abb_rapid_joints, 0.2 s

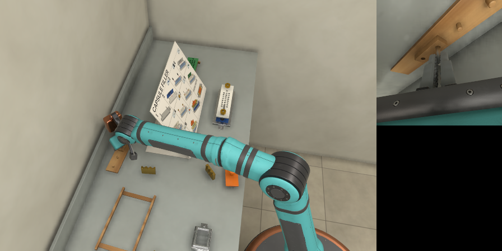R joints 31 16 89 -14 49 30, 768 -477 51, 28 -39 -88, 81 59 0, 7. Base. Camera 550 377 1185, -4 -64 -77, -100 6 1
MoveAbsJ [31.2,16.0,89.0,-14.4,48.7,29.6], vmax, fine, tool0;
g_MoveTo 6.6;
Set_base [0.0,0.0,0.0];

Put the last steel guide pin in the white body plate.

MoveAbsJ [30.6,13.9,86.6,-14.3,53.5,29.9], vmax, fine, tool0;
g_MoveTo 0.0;
Set_base [0.0,0.2,0.0];
